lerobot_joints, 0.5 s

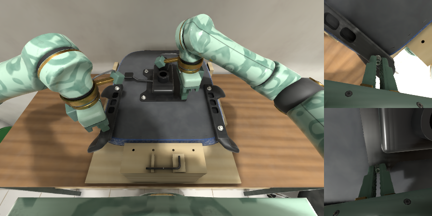R joints 74 21 -64 100 127 -142 -150, 455 -77 1020, 0 0 -100, 99 12 0, 8. L joints 76 45 -67 138 -144 136 157, 319 170 1040, -1 1 -100, -88 -48 0, 8. Torso joints 361. Base. Head 0 54. Camera 131 1 1388, 58 0 -81, 0 -100 0
{"right_j1.pos": 73.9, "right_j2.pos": 20.9, "right_j3.pos": -64.5, "right_j4.pos": 100.1, "right_j5.pos": 127.1, "right_j6.pos": -141.8, "right_j7.pos": -150.4, "right_grip.pos": 8, "left_j1.pos": 75.7, "left_j2.pos": 45.3, "left_j3.pos": -66.6, "left_j4.pos": 137.5, "left_j5.pos": -143.8, "left_j6.pos": 135.8, "left_j7.pos": 156.9, "left_grip.pos": 8, "t1.pos": 361.5, "forward.pos": 0.0, "left.pos": 0.0, "turn_left.pos": 0.0, "pan.pos": 0.1, "tilt.pos": 54.3}

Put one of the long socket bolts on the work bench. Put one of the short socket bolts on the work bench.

{"right_j1.pos": 80.0, "right_j2.pos": 23.3, "right_j3.pos": -67.1, "right_j4.pos": 101.3, "right_j5.pos": 133.3, "right_j6.pos": -140.3, "right_j7.pos": -144.4, "right_grip.pos": 0, "left_j1.pos": 79.2, "left_j2.pos": 44.8, "left_j3.pos": -64.7, "left_j4.pos": 137.2, "left_j5.pos": -140.8, "left_j6.pos": 138.5, "left_j7.pos": 156.1, "left_grip.pos": 0, "t1.pos": 361.5, "forward.pos": 0.1, "left.pos": -0.2, "turn_left.pos": 0.0, "pan.pos": 0.1, "tilt.pos": 54.3}
